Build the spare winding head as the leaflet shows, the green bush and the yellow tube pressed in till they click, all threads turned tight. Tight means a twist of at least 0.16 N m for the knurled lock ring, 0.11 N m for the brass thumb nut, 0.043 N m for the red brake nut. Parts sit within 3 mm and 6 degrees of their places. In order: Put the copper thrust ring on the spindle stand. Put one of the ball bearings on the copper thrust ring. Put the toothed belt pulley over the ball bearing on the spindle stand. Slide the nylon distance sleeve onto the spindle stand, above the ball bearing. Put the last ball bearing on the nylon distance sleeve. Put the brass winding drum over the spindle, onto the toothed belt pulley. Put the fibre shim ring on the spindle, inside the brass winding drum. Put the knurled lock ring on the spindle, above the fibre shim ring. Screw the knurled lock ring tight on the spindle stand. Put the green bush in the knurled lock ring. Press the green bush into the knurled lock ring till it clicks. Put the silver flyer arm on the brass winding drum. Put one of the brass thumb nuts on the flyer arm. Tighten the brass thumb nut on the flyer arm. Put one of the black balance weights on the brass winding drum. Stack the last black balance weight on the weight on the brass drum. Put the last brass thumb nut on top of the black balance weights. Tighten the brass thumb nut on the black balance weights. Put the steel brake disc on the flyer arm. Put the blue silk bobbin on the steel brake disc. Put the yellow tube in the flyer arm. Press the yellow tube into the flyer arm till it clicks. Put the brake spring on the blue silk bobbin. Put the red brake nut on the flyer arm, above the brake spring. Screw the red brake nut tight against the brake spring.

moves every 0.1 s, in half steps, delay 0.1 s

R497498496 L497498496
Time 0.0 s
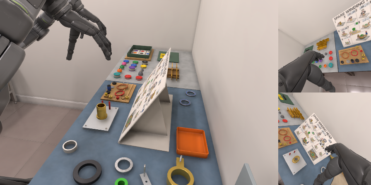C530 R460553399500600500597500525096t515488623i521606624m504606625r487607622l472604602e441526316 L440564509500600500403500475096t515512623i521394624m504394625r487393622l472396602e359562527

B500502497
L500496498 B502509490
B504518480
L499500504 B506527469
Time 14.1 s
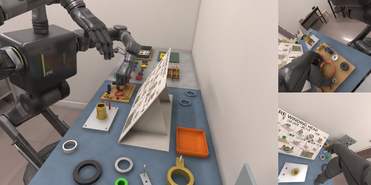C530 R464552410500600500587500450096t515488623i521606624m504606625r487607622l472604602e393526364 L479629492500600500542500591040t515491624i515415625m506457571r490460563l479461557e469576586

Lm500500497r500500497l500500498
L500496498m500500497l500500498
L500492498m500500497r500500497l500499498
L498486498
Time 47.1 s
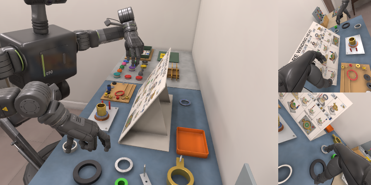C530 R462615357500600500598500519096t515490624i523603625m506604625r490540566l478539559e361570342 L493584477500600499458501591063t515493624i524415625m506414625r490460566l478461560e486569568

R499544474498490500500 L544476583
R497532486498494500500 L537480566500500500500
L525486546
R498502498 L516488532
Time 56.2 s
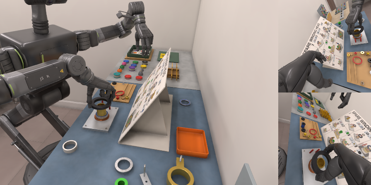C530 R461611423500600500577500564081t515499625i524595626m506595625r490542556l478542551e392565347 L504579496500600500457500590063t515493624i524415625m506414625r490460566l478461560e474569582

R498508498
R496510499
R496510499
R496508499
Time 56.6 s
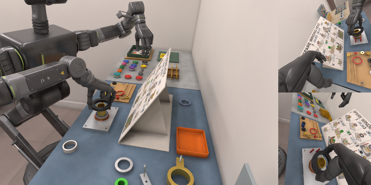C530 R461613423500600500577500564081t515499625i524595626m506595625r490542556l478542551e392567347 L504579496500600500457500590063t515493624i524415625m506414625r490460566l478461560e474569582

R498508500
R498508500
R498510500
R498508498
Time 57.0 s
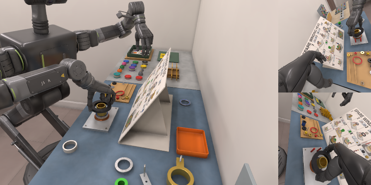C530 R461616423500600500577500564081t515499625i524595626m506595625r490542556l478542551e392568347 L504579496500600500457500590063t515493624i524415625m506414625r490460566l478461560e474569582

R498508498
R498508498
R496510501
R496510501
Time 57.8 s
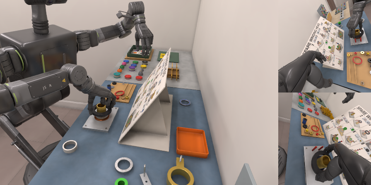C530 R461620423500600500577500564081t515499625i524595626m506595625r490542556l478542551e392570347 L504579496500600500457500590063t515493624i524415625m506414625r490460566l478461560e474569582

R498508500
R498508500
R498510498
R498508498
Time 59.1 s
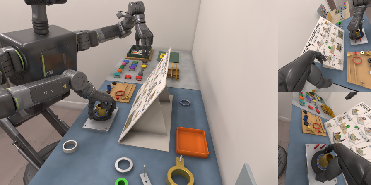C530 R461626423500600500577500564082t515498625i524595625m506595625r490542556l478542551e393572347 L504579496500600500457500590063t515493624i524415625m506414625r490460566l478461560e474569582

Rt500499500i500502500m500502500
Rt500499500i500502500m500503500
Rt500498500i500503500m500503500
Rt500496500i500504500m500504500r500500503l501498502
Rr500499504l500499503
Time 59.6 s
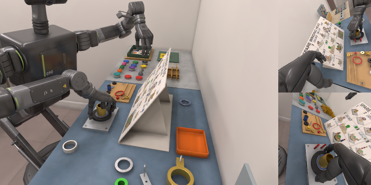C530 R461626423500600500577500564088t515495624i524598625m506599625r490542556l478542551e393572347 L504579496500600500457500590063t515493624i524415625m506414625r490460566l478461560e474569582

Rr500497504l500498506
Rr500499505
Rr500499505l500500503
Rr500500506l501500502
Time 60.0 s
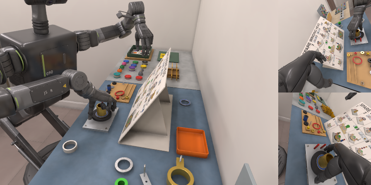C530 R461625423500600500577500564094t515492624i524601625m506601625r490540561l478539557e393572347 L504579496500600500457500590063t515493624i524415625m506414625r490460566l478461560e474569582

hold
Rr500500505
Rr500501503l500500501
R498498500
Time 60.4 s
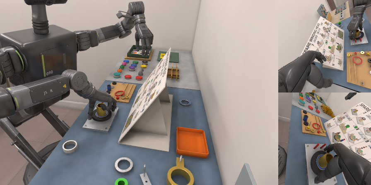C530 R461625423500600500577500564094t515492624i524601625m506601625r490540567l479539559e392572347 L504579495500600500457500590063t515493624i524415625m506414625r490460566l478461560e474569581

R498484500
R499470496t500503500i500496500m500497500r500500499
R505456481t500508500i500491500m500492500
R510454457t500512500i500488500m500488500r500500498
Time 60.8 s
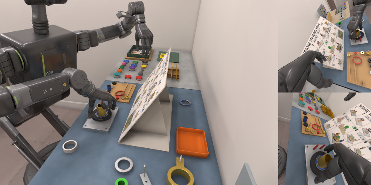C530 R461623422500600500577500564092t515493624i524600625m506601625r490541568l478539559e392571347 L504579496500600500457500590063t515493624i524415625m506414625r490460566l478461560e474569582

R508454431t500511500i500489500m500488500
R496460415500502500500t500504500i500495500m500495500
R473474409500504500500t500504500i500497500m500496500e421494480
R449490412m500499500e405500481
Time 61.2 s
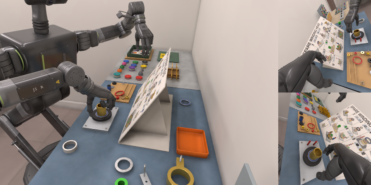C530 R463614410500600500577500564067t515505625i524587625m506588625r490540566l478539559e385569344 L504579496500600500457500590063t515493624i524415625m506414625r490460566l478461560e474569582

R436504418500498500500t500508500i499496500m500496500r500500498l501500498
R434516421500496500500t500502500i500499500m500498500r500499500l501500500
R437524424500492500500t500504500i500497500m500497500r500500499
R441528425498490500500t500498500i500501500m500501500r500500501
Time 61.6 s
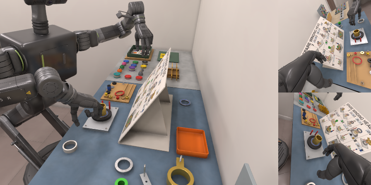C530 R451614393500600500577499564059t515511625i523584625m506585625r490540565l479539558e364571342 L504578496500600500457500590063t515493624i524415625m506414625r490460566l478461560e474569582

R451528436498490500500m500501500
R462528450500490500500
R478526469
R489522484
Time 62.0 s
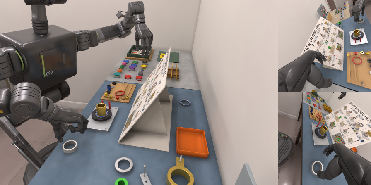C530 R441620380501600500572499569061t515509625i524584625m506585625r490540566l479539559e350574343 L504578495500600500457500590063t515493624i524415625m506414625r490460566l478461560e474569582

R495512495
hold
hold
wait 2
R500498502
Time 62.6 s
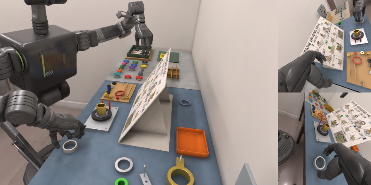C530 R439624378500600500571500570061t515509625i524585625m506585625r490540566l479539559e348575343 L504578495500600500457500590063t515493624i524415625m506414625r490460566l478461560e474569581

hold
R500498502
hold
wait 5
R500508500
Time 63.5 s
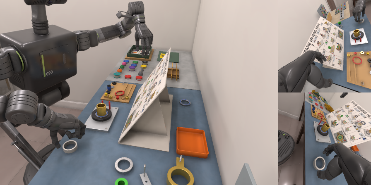C530 R440623378500600500571500570061t515509625i524585625m506585625r490540566l479539559e349575343 L504578495500600500457500590063t515493624i524415625m506414625r490460566l478461560e474569581

R500518500
R500526500
R498526500
R498520500
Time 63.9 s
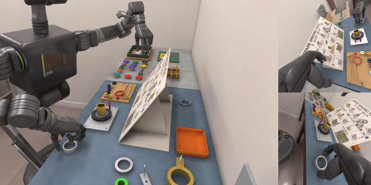C530 R440628378500600500571500570061t515509625i524585625m506585625r490540566l479539559e349576343 L504578495500600500457500590063t515493624i524415625m506414625r490460566l478461560e474569581

R498512500e500496500
hold
R500500500
hold
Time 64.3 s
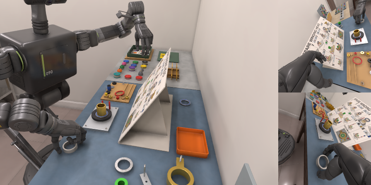C530 R440630378500600500571500570061t515509625i524585625m506585625r490540566l479539559e349575343 L504578495500600500457500590063t515493624i524415625m506414625r490460566l478461560e474569582

Rt500502500i500497500m500497500
Rt500504500i500495500m500495500
Rt500504500i500495500m500495500
Rt500504500i500495500m500495500
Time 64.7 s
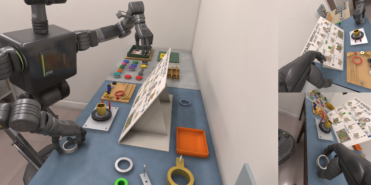C530 R440630378500600500571500570055t515511625i524581625m506581625r490540566l479539559e349576343 L504578495500600500457500590063t515493624i524415625m506414625r490460566l478461560e474569582

Rt500504500i500495500m500495500
Rt500504500i500495500m500495500
Rt500504500i500495500m500495500
Rt500501500i500499500m500499500
Rt500505499i500499499m500498499r500500499
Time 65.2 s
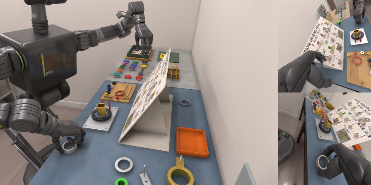C530 R440630378500600500571500570046t515515625i524575626m506575626r490540566l479539559e349576343 L504578495500600500457500590063t515493624i524415625m506414625r490460566l478461560e474569582

Rt500510498i500497499m500497498r500500497l500500497
Rt500513498i499495499m500495498
Rt501511499r500500497
Rt501511499i499494500m500493499r500500497l501500498
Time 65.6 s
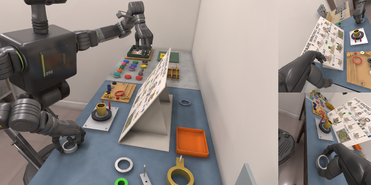C530 R440630378500600500571500570044t515516624i524575625m506576625r490540564l479540557e349576343 L504578495500600500457500590063t515493624i524415625m506414625r490460566l478461560e474569582

Rr500500497l501501498
Rr500500497l501501498
Ri500494499m500494499r500500497l500500498
R498496500
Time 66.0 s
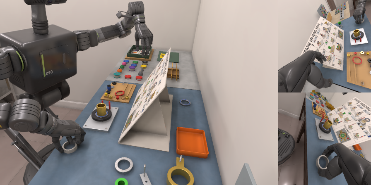C530 R440630378500600500571500570044t515516624i523575626m506575625r490540560l479540555e349576343 L504578495500600500457500590063t515493624i524415625m506414625r490460566l478461560e474569582

R498492500r500501498l500500498
R500486500
R500480502
R501474506t501512498r500501499l500501499
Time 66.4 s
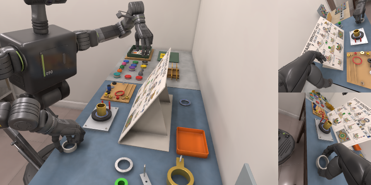C530 R440629378500600500572500570044t515516624i524574625m506575625r490541558l479540552e349575343 L504578495500600500457500590063t515493624i524415625m506414625r490460566l478461560e474569582

R505470513
R510468523500498500500
R514468532r499501499l500501499
R518468539
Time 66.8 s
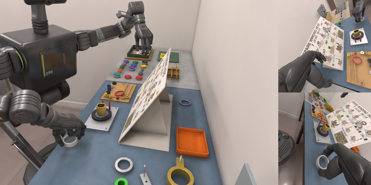C530 R441623380501600500571500570044t515516624i524574625m506575625r490541557l478541551e351574343 L504578495500600500457500590063t515493624i524415625m506414625r490460566l478461560e474569582

R521466547
R524464553
R525464560e553480498
R529466566
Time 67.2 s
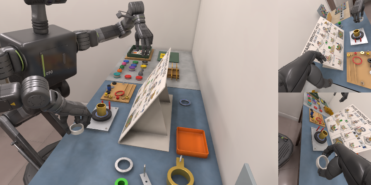C530 R446617390500600500571500571044t515516624i524574625m506575625r490542556l478542551e359572342 L504578495500600500457500590063t515493624i524415625m506414625r490460566l478461560e474569582

R532466571
R532470571
R531476568
R528482562
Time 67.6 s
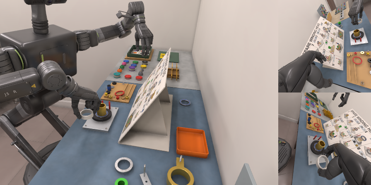C530 R452610404500600500571500571044t515516624i524574625m506575625r490542556l478542551e372568342 L504579496500600500457500590063t515493624i524415625m506414625r490460566l478461560e474569582

R525488556e560480515
R520492551
R518496543
R515500538
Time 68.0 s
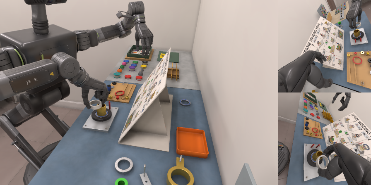C530 R458608416500600500571500571044t515516624i524574625m506575625r490542556l478542551e385565345 L504579496500600500457500590063t515493624i524415625m506414625r490460566l478461560e474569582

R512504530
R508510521
R504514511
R499510504
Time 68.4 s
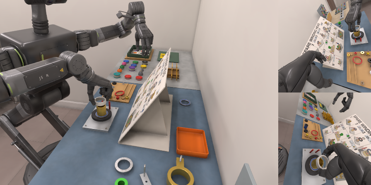C530 R462609422500600500571500571044t515516624i524574625m506575625r490542556l478542551e392564347 L504579496500600500457500590063t515493624i524415625m506414625r490460566l478461560e474569582

R496504501500498500500
hold
R498498498
hold
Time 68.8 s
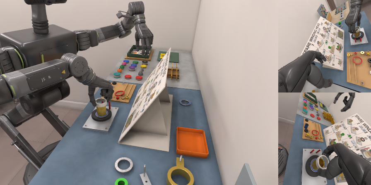C530 R462611423500600500570500571044t515516624i524574625m506575625r490542556l478542551e393565347 L504579496500600500457500590063t515493624i524415625m506414625r490460566l478461560e474569582

hold
hold
hold
R495498497
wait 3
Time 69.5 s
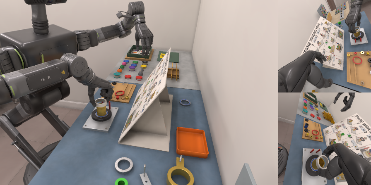C530 R461611423500600500570500571044t515516624i524574625m506575625r490542556l478542551e392565347 L504579496500600500457500590063t515493624i524415625m506414625r490460566l478461560e474569582

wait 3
R498498500
R498500500
R498504500
R498508500
R496510501
R496510501
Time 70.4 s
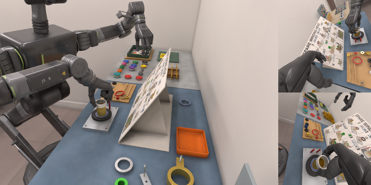C530 R462612423500600500570500571044t515516624i524574625m506575625r490542556l478542551e393566347 L504579496500600500457500590063t515493624i524415625m506414625r490460566l478461560e474569582

R498510500
R498510498t502512499i499494499r500501499
R498508498
R496508499
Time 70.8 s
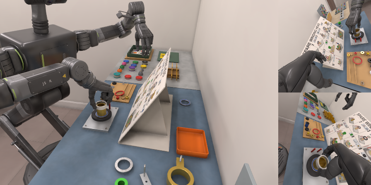C530 R462615423500600500570500571044t516516624i524574625m506575625r490543556l478542551e393567347 L504579496500600500457500590063t515493624i524415625m506414625r490460566l478461560e474569582

R496510501
R498510500
R498510500
R496510499e500498500
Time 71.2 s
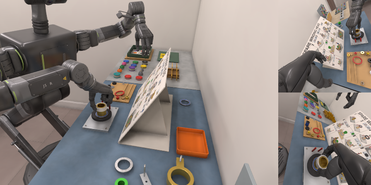C530 R462617423500600500570500571044t516516625i524574625m506575625r490543556l478542551e393568347 L504579496500600500457500590063t515493624i524415625m506414625r490460566l478461560e474569582

R496510499
R498508498
R498508500
R496510501
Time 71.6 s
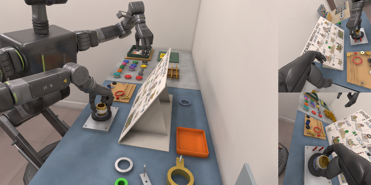C530 R462619423500600500570500571044t517516625i524574625m506575625r490543556l478542551e393569347 L504579496500600500457500590063t515493624i524415625m506414625r490460566l478461560e474569581

R496510501
R498510498t500512498
R498510498
R498510498
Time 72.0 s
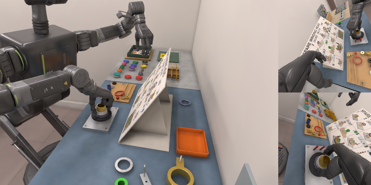C530 R462622423500600500570500571044t516516625i524574625m506575625r490543556l478542551e393570347 L504579496500600500457500590063t515493624i524415625m506414625r490460566l478461560e474569581

R498506500
R498502500
hold
hold
Rt500506499i500497499m500497499
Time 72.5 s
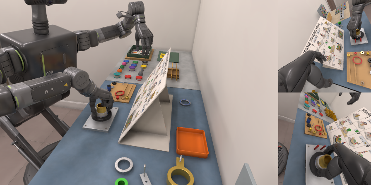C530 R462623423500600500570500571045t516515624i524575625m506575625r490543556l478542551e393571347 L504579496500600500457500590063t515493624i524415625m506414625r490460566l478461560e474569581

Rt501500500i500500501m500499500
Rt500499500i500501500m500501500
Rt500499500i500502500m500502500
Rt500498500i500502500m500503500
Rt500498500i500503500m500503500
Rt500496500i500506500m500506500r500499504l500498503
Rt499498500r500499503
Rr500498506l501498506
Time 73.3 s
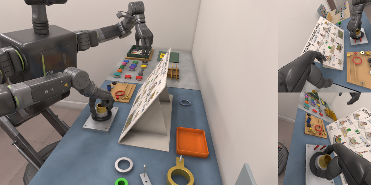C530 R462623423500600500570500571053t516512624i524579626m506580626r490542556l478541551e393571347 L504579496500600500457500590063t515493624i524415625m506414625r490460566l478461560e474569581

Rr500499504l501500504
Rl501500502
Rr500500502l500500502
Rr500500502
Rr500500502l500500502
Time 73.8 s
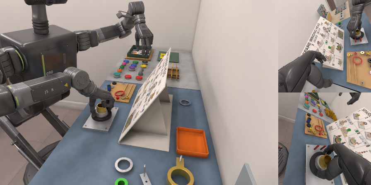C530 R462623423500600500570500571057t515511624i524582626m506583625r490541563l478540557e393571347 L504579496500600500457500590063t515493624i524415625m506414625r490460566l478461560e474569581

Rr500500502
R496496499 L498498500t500501500i500498500m500498500
R496484499l501499501 L509496504500504502500
R498466498 L523498512500508502500
R497446494500502500500 L540510519498514502500t500501500
